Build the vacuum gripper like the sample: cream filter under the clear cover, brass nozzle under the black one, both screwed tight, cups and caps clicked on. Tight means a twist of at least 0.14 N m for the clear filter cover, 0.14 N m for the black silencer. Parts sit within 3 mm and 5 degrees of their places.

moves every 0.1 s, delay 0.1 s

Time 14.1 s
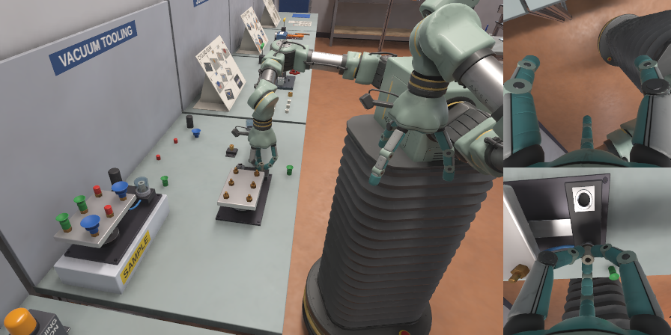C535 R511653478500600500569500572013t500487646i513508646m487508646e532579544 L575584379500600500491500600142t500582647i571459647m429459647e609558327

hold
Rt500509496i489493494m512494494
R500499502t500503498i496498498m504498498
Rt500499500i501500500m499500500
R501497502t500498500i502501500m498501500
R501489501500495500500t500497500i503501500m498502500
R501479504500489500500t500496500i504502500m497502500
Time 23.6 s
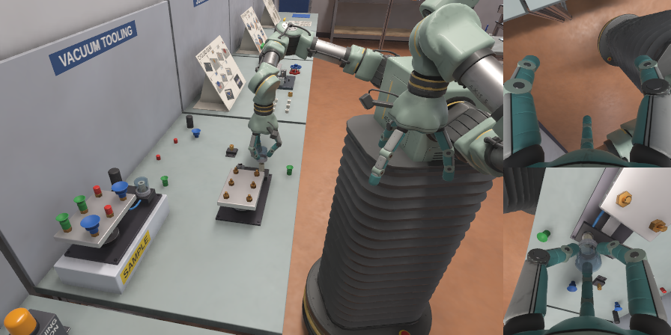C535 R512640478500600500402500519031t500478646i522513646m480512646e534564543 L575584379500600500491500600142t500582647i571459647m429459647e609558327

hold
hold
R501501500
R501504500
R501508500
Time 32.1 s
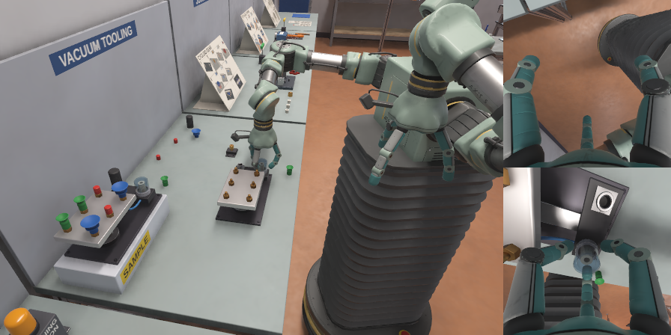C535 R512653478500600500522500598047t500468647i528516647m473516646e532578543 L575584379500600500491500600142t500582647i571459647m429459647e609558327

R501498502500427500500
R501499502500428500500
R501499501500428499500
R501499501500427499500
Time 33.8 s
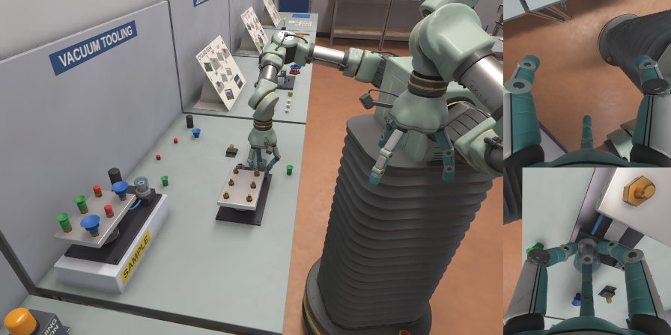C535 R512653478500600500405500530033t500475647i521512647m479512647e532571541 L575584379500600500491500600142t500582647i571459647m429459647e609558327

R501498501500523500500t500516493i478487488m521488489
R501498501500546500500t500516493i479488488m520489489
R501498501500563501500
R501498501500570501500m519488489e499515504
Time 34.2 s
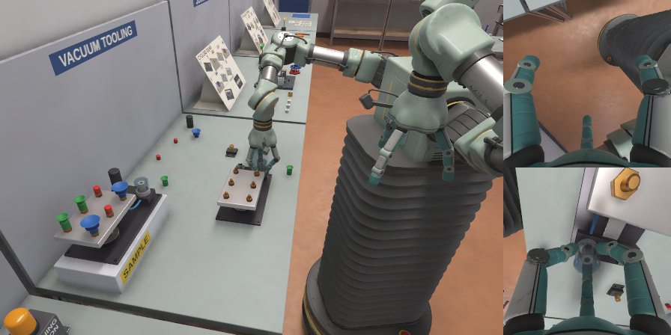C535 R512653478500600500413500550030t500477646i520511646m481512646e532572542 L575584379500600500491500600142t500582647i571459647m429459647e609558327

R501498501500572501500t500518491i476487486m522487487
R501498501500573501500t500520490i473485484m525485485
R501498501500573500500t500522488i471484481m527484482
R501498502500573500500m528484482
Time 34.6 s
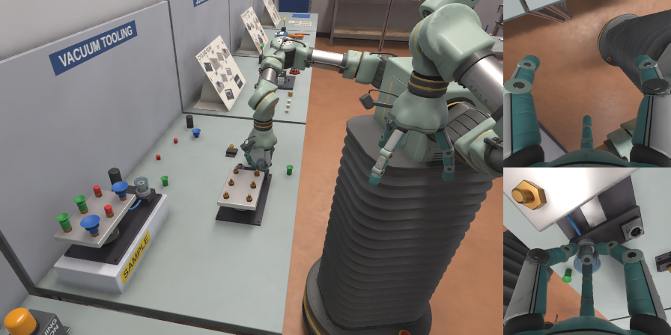C535 R512654478500600501476499597030t500477646i520511646m481511646e532577543 L575584379500600500491500600142t500582647i571459647m429459647e609558327

R501498502499573501500
R501497502500573501500t500523488i470483480m528483481
R501497502500573501500t500524488i469483479m530483480
R500497502500572500500t500524487m530483479
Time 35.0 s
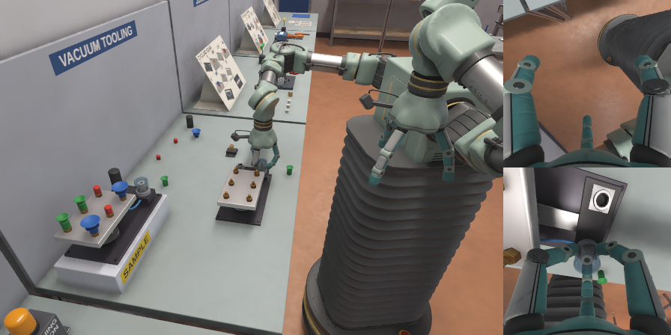C535 R512654478500600500556500583029t500477646i520511646m481511646e532581544 L575584379500600500491500600142t500582647i571459647m429459647e609558327

R501497502500573500500
R501497502500573500500
R501497502500573501500
R501497502500573501500
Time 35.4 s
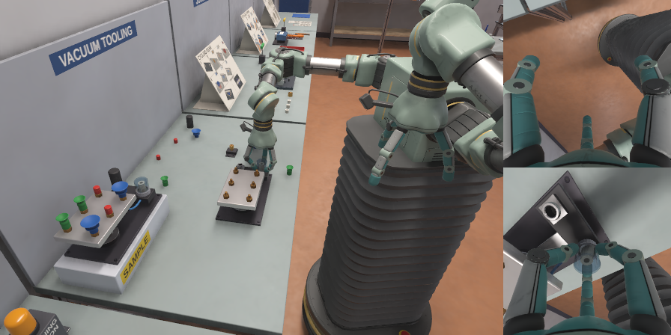C535 R512654478500600500599500515029t500477646i519512646m481511646e532586545 L575584379500600500491500600142t500582647i571459647m429459647e609558327

R501497502500573501500
R501497502500573500500
R501497502500573500500
R501497502500573500500
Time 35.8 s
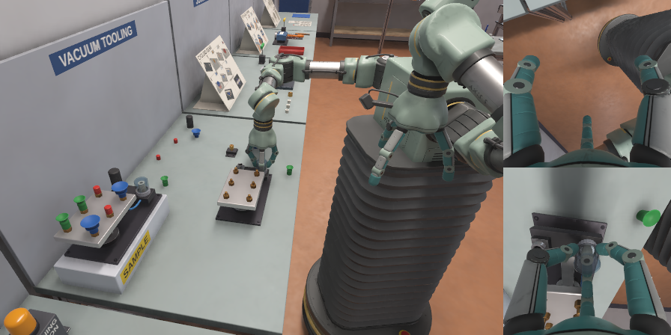C535 R512654478500600500571500429029t500477645i519512646m481511646e532593545 L575584379500600500491500600142t500582647i571459647m429459647e609558327

R501497502500573500500
R501497502500573500500i469481478
R501497502500573500500e502523495
R501497502500569500500
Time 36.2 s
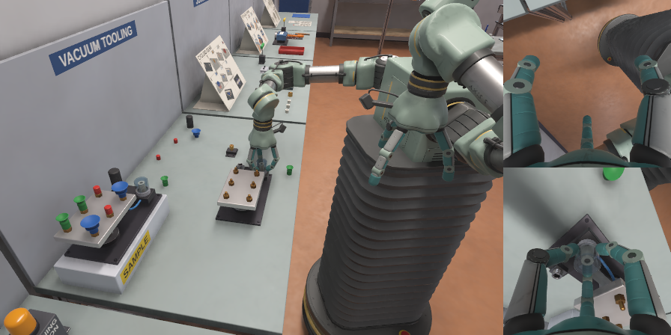C535 R512654478500600500505500400029t500478645i520512646m481512646e532598545 L575584379500600500491500600142t500582647i571459647m429459647e609558327

R501497502500549500500
R501497502500527500500
hold
Rt500524487i467482477m530481478
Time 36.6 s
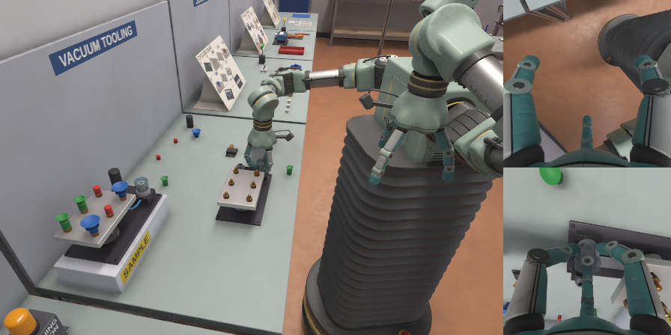C535 R511654478500600500446500416029t500478645i520511646m481512645e533604545 L575584379500600500491500600142t500582647i571459647m429459647e609558327

hold
hold
Rt500513495i482490491m517490492
Rt500500499i500499500m501500500
Rt500499500i501500500m499501500
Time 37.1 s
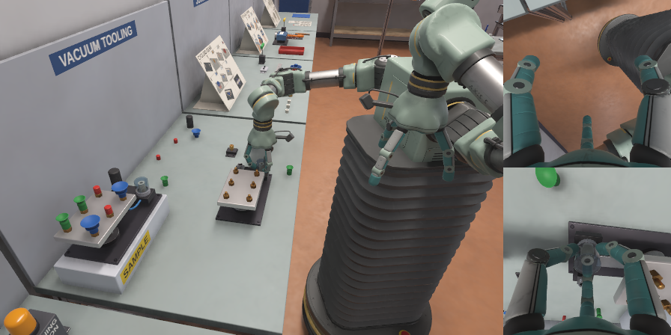C535 R511654478500600500444500417030t500477646i520512646m481512646e533604545 L575584379500600500491500600142t500582647i571459647m429459647e609558327

R501498501t500498500i502501500m498501500
Rt500497500i502501499m497501499
Rt500494500i504502499m495502500
Rm495502500
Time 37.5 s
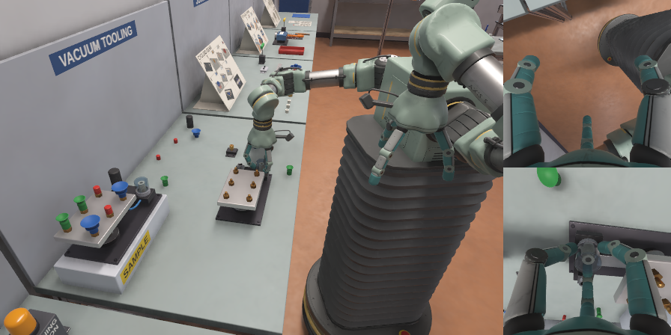C535 R511653478500600500444500417036t500475646i523514647m479513646e533604544 L575584379500600500491500600142t500582647i571459647m429459647e609558327

Rt500497501m496502501
Rt500498501
hold
Rm499500500
R501500501
R501501501500488500500
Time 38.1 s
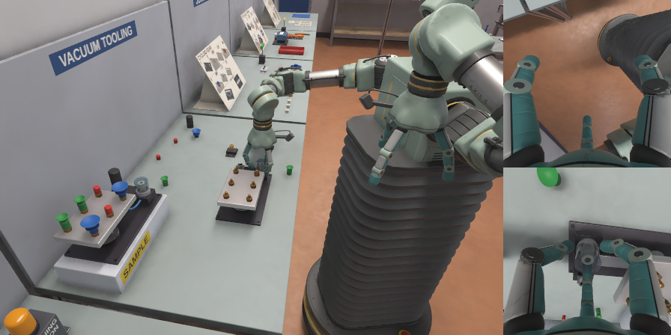C535 R511653478500600500444500417046t500469647i527515646m473516647e533604544 L575584379500600500491500600142t500582647i571459647m429459647e609558327

R501501501500466500500
R501499501500445501500
R501499501500433500500
R501498501500429500500
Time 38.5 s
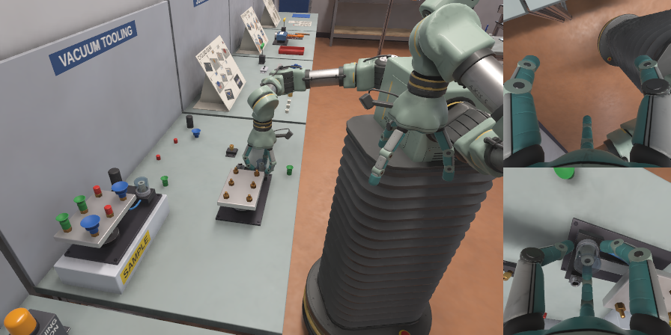C535 R511654478500600500471500404046t500469647i527515646m473516647e533602545 L575584379500600500491500600142t500582647i571459647m429459647e609558327

R501499501500428500500
R501499501500428500500
R501499501500427500500
R501498502500427500500
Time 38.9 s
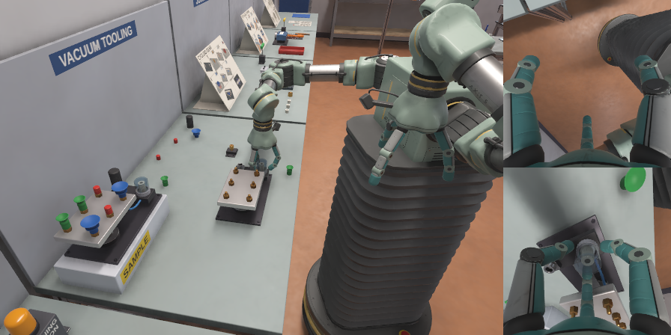C535 R511654478500600500550500414046t500469647i527515646m473516647e532595545 L575584379500600500491500600142t500582647i571459647m429459647e609558327

R501498501500427500500
R501498501500428500500
R501499501500428500500
R501499501500428500500
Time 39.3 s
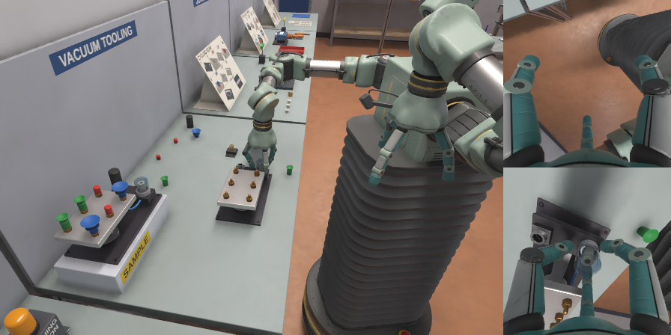C535 R511654478500600500599500489046t500469647i527515646m473516647e532587545 L575584379500600500491500600142t500582647i571459647m429459647e609558327

R501499501500427500500
R501498501500427500500
R501499501500427500500
R501498501500427500500
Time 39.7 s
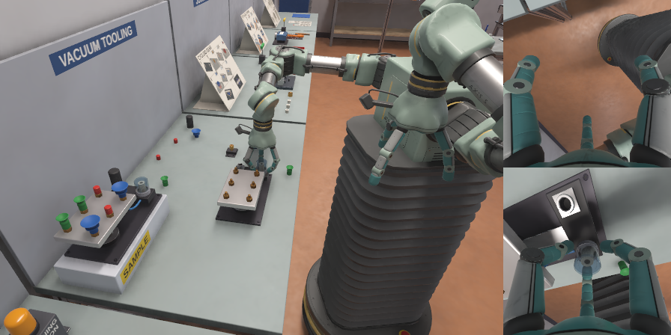C535 R511654478500600500581500558046t500469647i527515646m473516647e531583544 L575584379500600500491500600142t500582647i571459647m429459647e609558327

R501499501500427500500
R501498501500428500500
R501499501500428500500
R501499501500428499500
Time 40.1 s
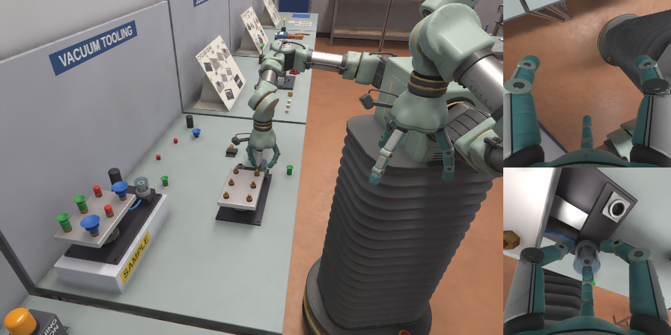C535 R511654478500600500511500599046t500469647i527515646m473516647e532578543 L575584379500600500491500600142t500582647i571459647m429459647e609558327

R501499502500427499500
R501498502500427500500
R501498501500427500500
R501499501500440500500
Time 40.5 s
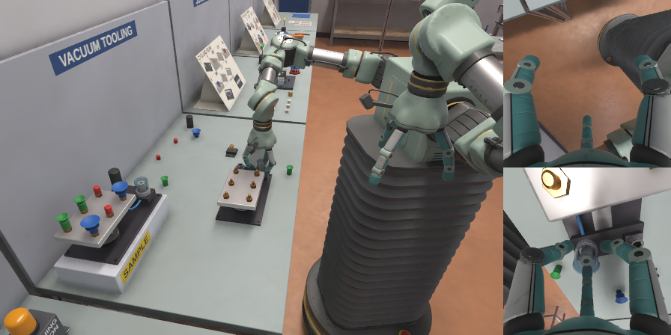C535 R511654478500600500434500575046t500469647i527515646m473516647e532574542 L575584379500600500491500600142t500582647i571459647m429459647e609558327

R502499501500462500500
R501499501
hold
hold
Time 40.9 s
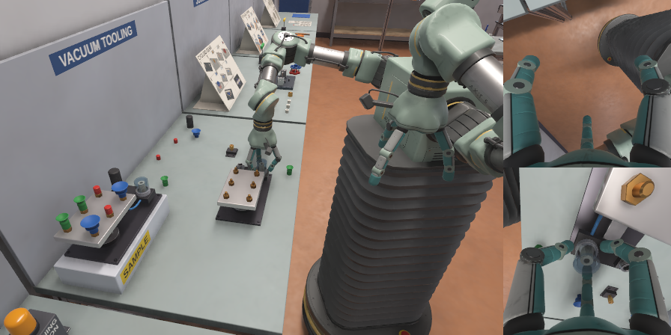C535 R511654478500600500405500531046t500469647i527515646m473516647e532571541 L575584379500600500491500600142t500582647i571459647m429459647e609558327

hold
R501499501500500500500t500504500i497499501m503498500
Rt500505500i491495501m509495500
Rt500505500m504498500
Rt500505500i495497500m504497500
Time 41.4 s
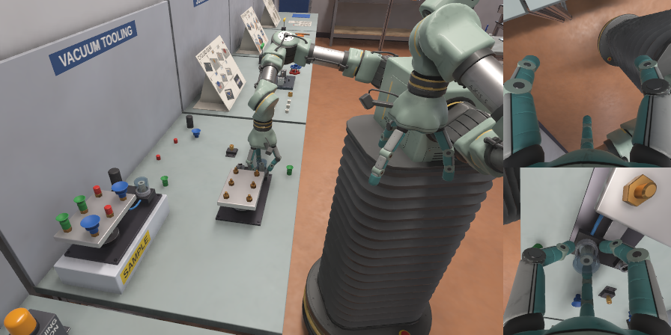C535 R511654478500600500405500531040t500472647i524514647m476514647e532571541 L575584379500600500491500600142t500582647i571459647m429459647e609558327

Rt500501500i498499499m501499500
Rt500511495i484491492m515491493
Rt500521490i472484483m527485484
Rt500519491i475485485m524486486
R501498501500504500500t500518492m522487487
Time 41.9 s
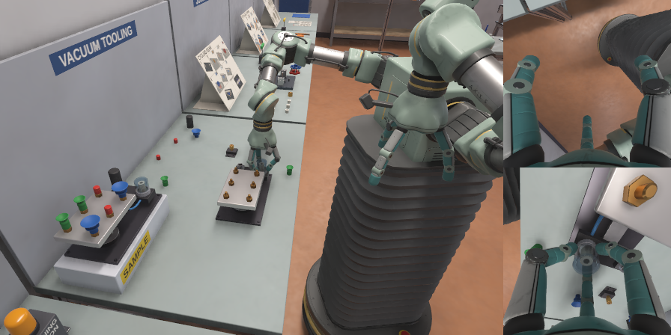C535 R511654478500600500405500531031t500475646i519512647m481512646e532571541 L575584379500600500491500600142t500582647i571459647m429459647e609558327

R501498501500523500500i477485486
R501498501500545500500m521487488
R501498501500562500500
R501498501500570501500
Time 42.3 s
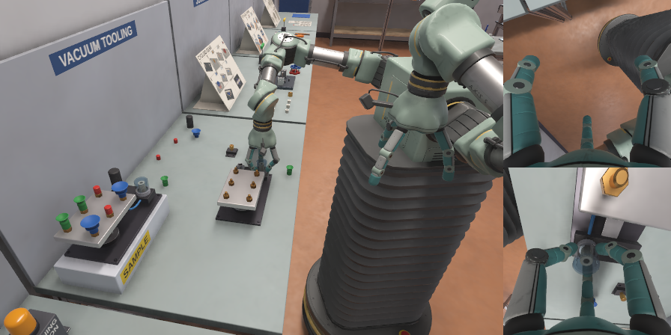C535 R511654478500600500424500565031t500475646i519511647m481512646e532573542 L575584379500600500491500600142t500582647i571459647m429459647e609558327

R501498501500572501500t500520490i474484483m524485485
R501498501500573501500t500522489i471483481m527483483e499516504
R501498501499573500500t500525487i469481478m529482480
R501498501499573500500m530481479
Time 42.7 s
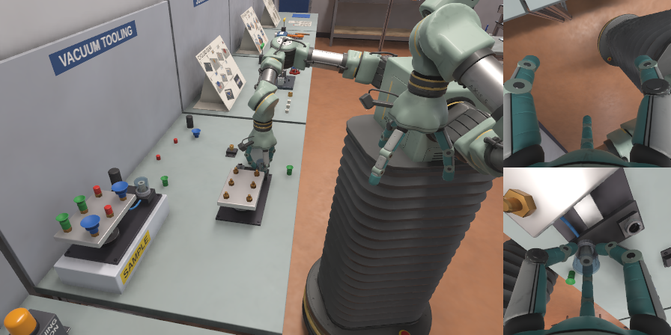C535 R512654478500600500496500600030t500476646i519512646m481512646e532578543 L575584379500600500491500600142t500582647i571459647m429459647e609558327

R501498501500573501500
R501497500500573501500
R500497500500573501500
R500498500500573500500
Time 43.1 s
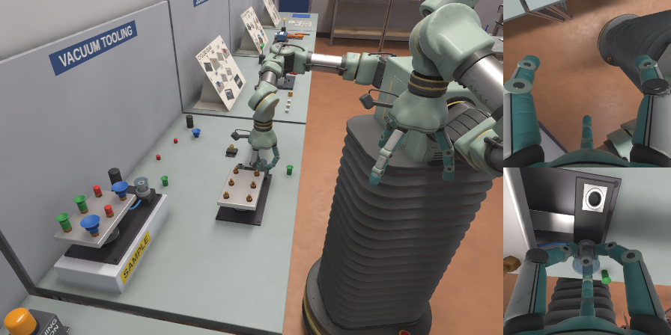C535 R512654478500600500572500570030t500476646i519512646m481512646e532582544 L575584379500600500491500600142t500582647i571459647m429459647e609558327

R500498501500573500500
R500497501500573500500
R500497501500573501500
R499497501500573501500
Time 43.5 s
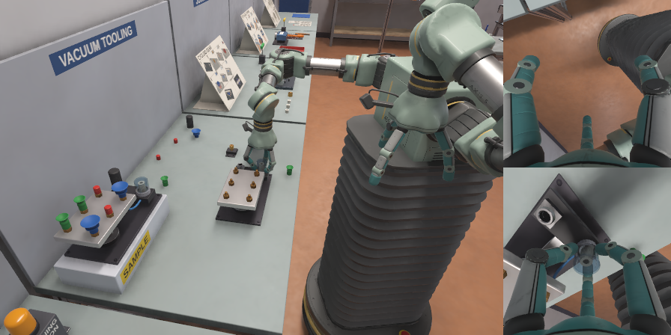C535 R512654478501600500600499504030t500476646i519512646m481512646e532586545 L575584379500600500491500600142t500582647i571459647m429459647e609558327

R499497501500572501500
R499497501500572501500
R499497502500573501500
R500497502500573501500i469480477m529479478
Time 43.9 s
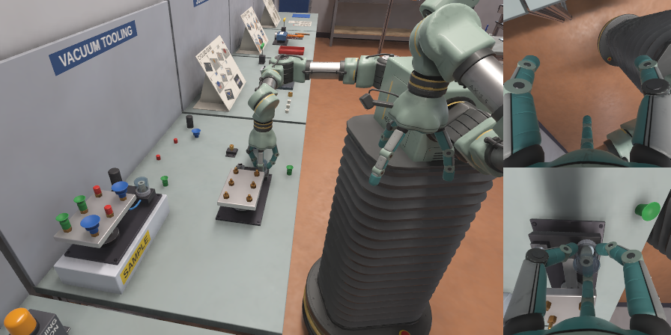C535 R512654478500600500571500430030t500476646i519512646m481513646e532592545 L575584379500600500491500600142t500582647i571459647m429459647e609558327

R500497502500573501500
R500497502500573500500
R500497502500573500500
R500497502500569500500
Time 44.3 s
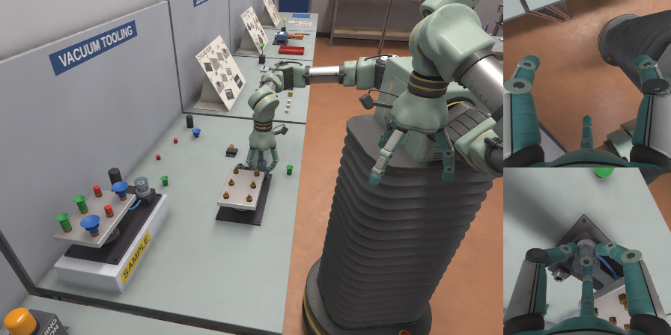C535 R512654477500600500495500400030t500476646i519512646m481512646e532598545 L575584379500600500491500600142t500582647i571459647m429459647e609558327

R500497503500550501500t500525487
R501497503500528501500i468480477
hold
hold
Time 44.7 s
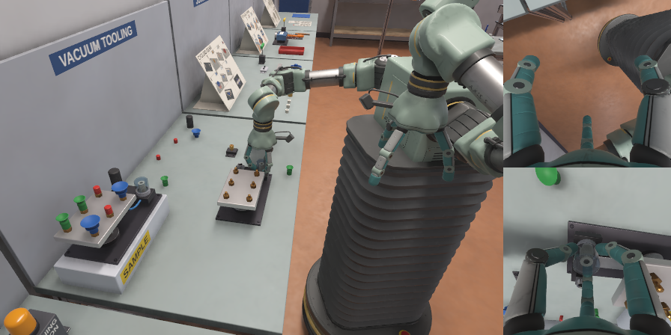C535 R511654477500600500445500417030t500476646i519512646m481512646e533603544 L575584379500600500491500600142t500582647i571459647m429459647e609558327

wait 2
Rt500513494i483488490m516489491
Rt500499500i499500500m501500500
R501498502t500499500i501501500m499501500
R501498502t500498500i501501500m498501500
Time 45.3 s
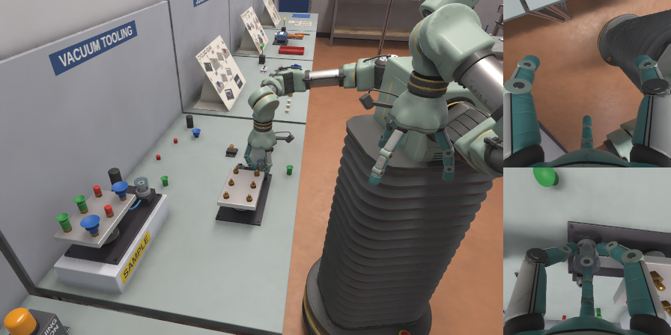C535 R511654478499600500444500417033t500474646i521513647m480513646e533603545 L575584379500600500491500600142t500582647i571459647m429459647e608558327

Rt500497500i502501500m497501500
Rt500494500i505503499m494502500
Rt500497500i506502499
Rt500498500i504501499
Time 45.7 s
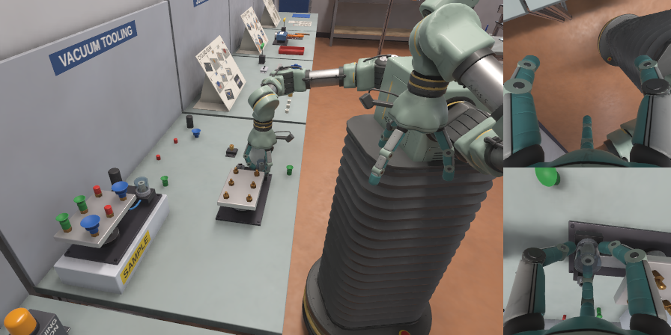C535 R511654478499600500444500417043t500470646i525515647m476515646e533603545 L575584379500600500491500600142t500582647i571459647m429459647e609558327

Rm498501500
hold
Rm499500500
R502500501
R502501501500487500500
R501501501500465500500
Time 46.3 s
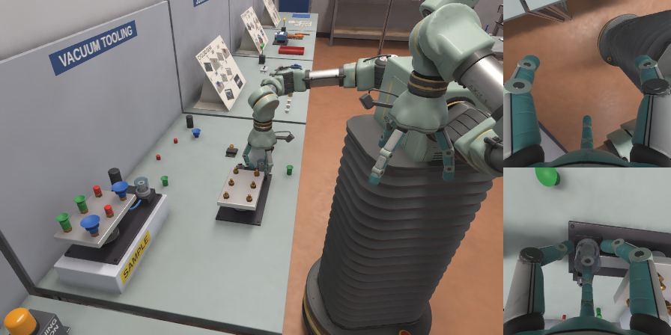C535 R511654478500600500444500417047t500469646i528516646m473516646e533603544 L575584379500600500491500600142t500582647i571459647m429459647e609558327

R501499501500445500500
R501498501500433500500
R501498501500429500500
R501499501500428500500
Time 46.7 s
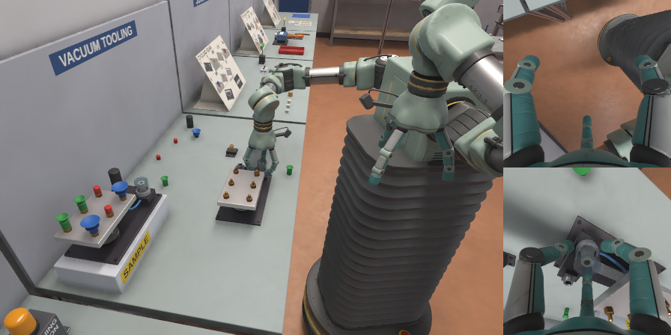C535 R512655478500600500501500400047t500469646i528516646m473516646e532598545 L575584379500600500491500600142t500582647i571459647m429459647e609558327

R501499501500428500500
R501499502500428500500
R501498502500428500500
R501498502500427500500
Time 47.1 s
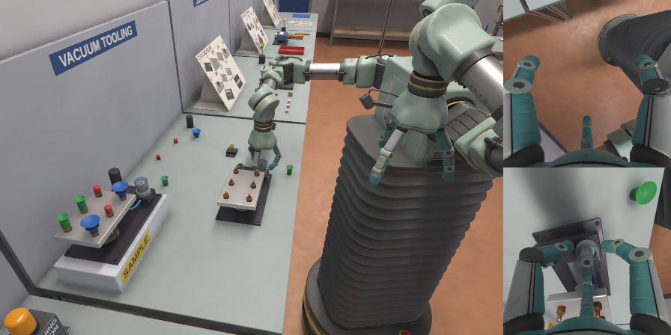C535 R512655478500600500574500433047t500469646i528516646m473516646e532591545 L575584379500600500491500600142t500582647i571459647m429459647e609558327

R501498501500427500500e499487498
R501499501500427500500
R501499501500428500500
R501499501500428500500
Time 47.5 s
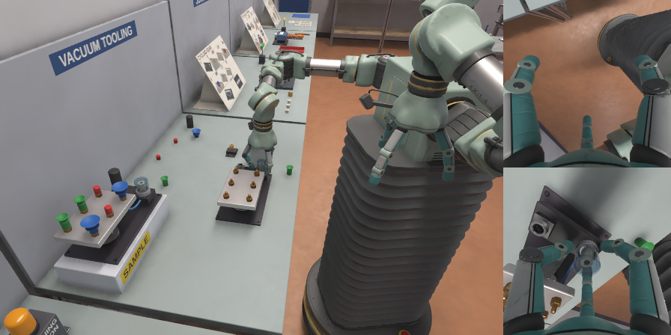C535 R512655478500600500600500500047t500469646i528516646m473516646e532587545 L575584379500600500491500600142t500582647i571459647m429459647e609558327

R501498501500428500500
R501498501500427500500
R501498501500427500500
R501499501500427500500
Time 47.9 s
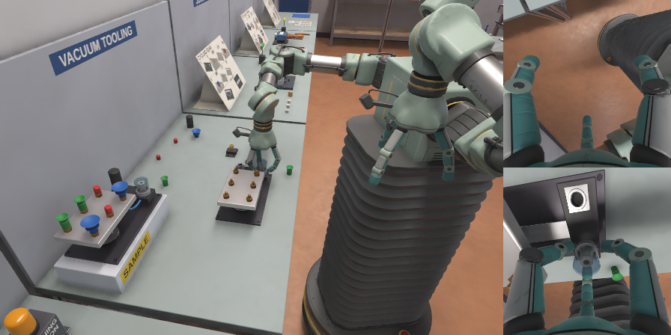C535 R512655478500600500568500574047t500469646i528516646m473516646e531582544 L575584379500600500491500600142t500582647i571459647m429459647e609558327

R501499501500427500500
R501499501500427500500
R501498501500428500500
R501499501500428500500
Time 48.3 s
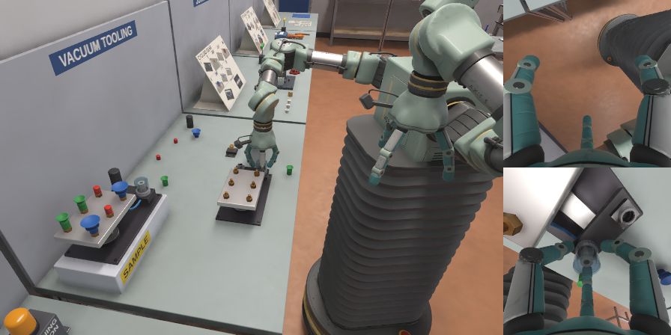C535 R512655478500600500490500600047t500469646i528516646m473516646e532577543 L575584379500600500491500600142t500582647i571459647m429459647e609558327

R501499501500440500500
R501499501500462500500
R501499501500482500500
hold
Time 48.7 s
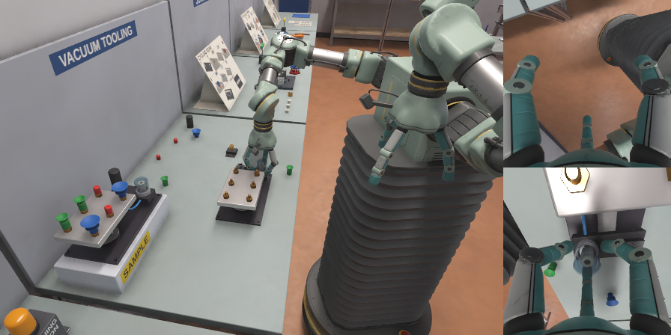C535 R512655478500600500427499568047t500469646i528516646m473516646e532574542 L575584379500600500491500600142t500582647i571459647m429459647e609558327

hold
hold
Rt500503500i497498500m503498500
Rt500510500i491495500m509495500
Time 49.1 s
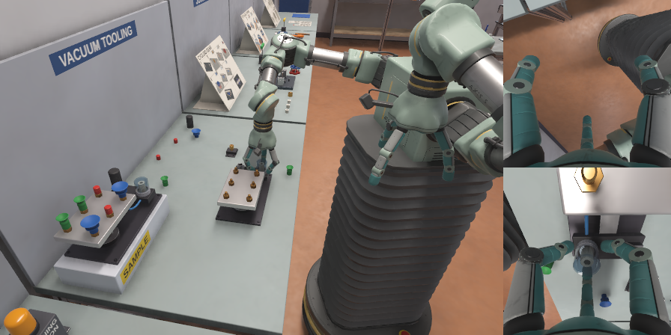C535 R512655478500600500425500566047t500469646i528516646m473516646e532574542 L575584379500600500491500600142t500582647i571459647m429459647e609558327

Rt500506498i491495497m509495497
Rt500501500i499499500m502499500
Rt500503499i497498499m503498499
Rt500515495i483490492m518490492
Rt500525488i470483481m530482481
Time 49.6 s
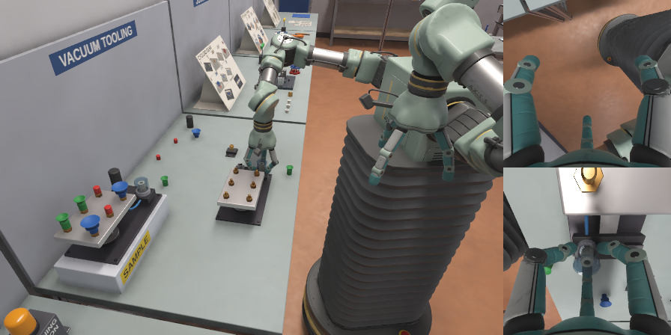C535 R512655478500600500425500566035t500474646i522513646m478513646e532574542 L575584379500600500491500600142t500582647i571459647m429459647e609558327

Rt500529484i466480475m534480474
R501498501500504500500m534480475
R501498501500522500500i467481476
R501498501500543500500
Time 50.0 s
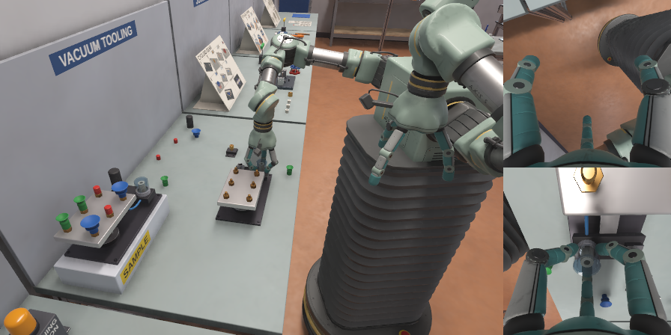C535 R512655478500600501427500568029t500477645i520511645m481511645e532574542 L575584379500600500491500600142t500582647i571459647m429459647e609558327

R501498501500559500500m532480476
R501498501500566501500
R500498501500568501500
R500498501500569501500
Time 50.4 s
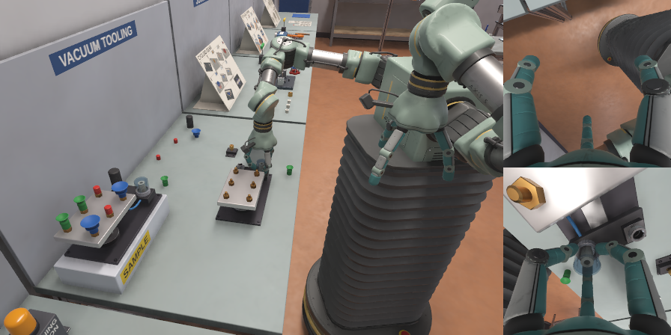C535 R512655478500600501482499598029t500477645i520511645m481512645e531577543 L575584379500600500491500600142t500582647i571459647m429459647e609558327

R500498501499569500500
R500497501499569500500
R500497501500569501500
R500497501500569501500
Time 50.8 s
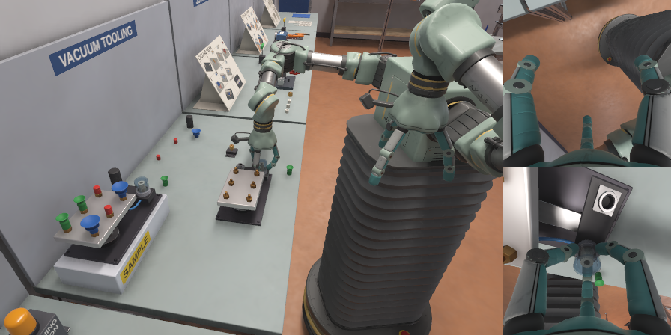C535 R512655478500600500549500587029t500477645i520511645m481512645e531581544 L575584379500600500491500600142t500582647i571459647m429459647e609558327

R500497501500569501500
R501497502500569500500
R501497502500569500500
R500497502500569500500
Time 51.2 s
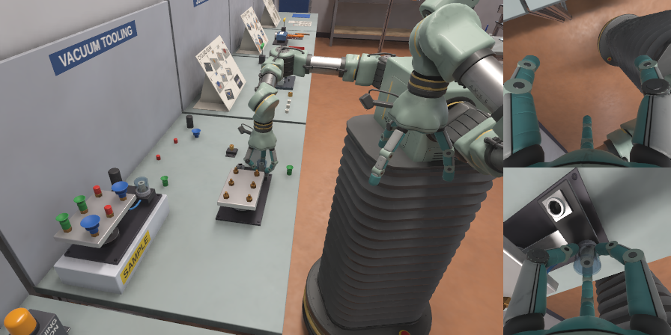C535 R512655478500600500596500527029t500477645i520511645m481512645e532585545 L575584379500600500491500600142t500582647i571459647m429459647e609558327

R501497502500569501500
R501497502500569501500
R501497502500569500500e501519500
R501497502500568500500
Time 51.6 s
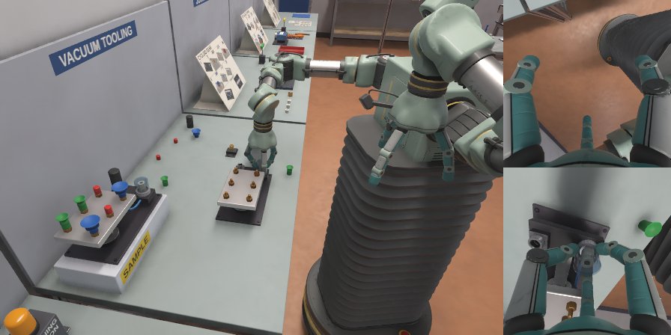C535 R512655478500600500582500442029t500477645i520511645m481512645e532592545 L575584379500600500491500600142t500582647i571459647m429459647e609558327

R501497502500557500500
R501497502500544500500
R501497502500530500500t500527485i465482475m531477476
R502497502500521500500
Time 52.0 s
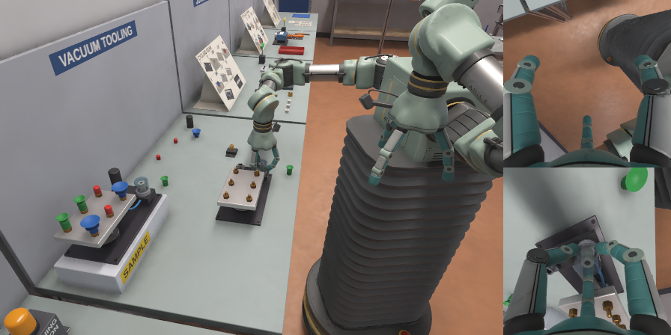C535 R511655478500600500532500405029t500478645i521510645m483513645e532597545 L575584379500600500491500600142t500582647i571459647m429459647e609558327

R502497502500514500500
R502497502500509500500i463485475m529476476
R502497502500506500500
R502497502500504500500
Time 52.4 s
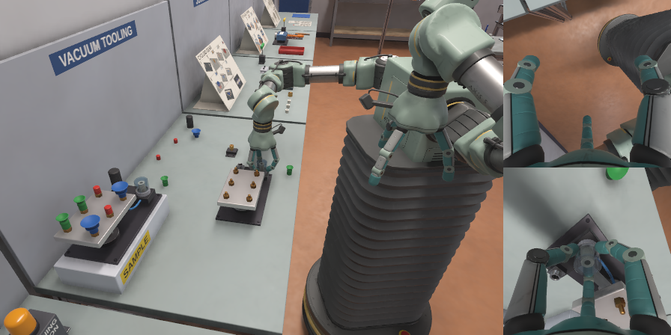C535 R511655478500600500518500402029t500478645i522509645m483513645e532597545 L575584379500600500491500600142t500582647i571459647m429459647e609558327

Rm528475476
hold
hold
R502497502500503500500i463485474m528475476
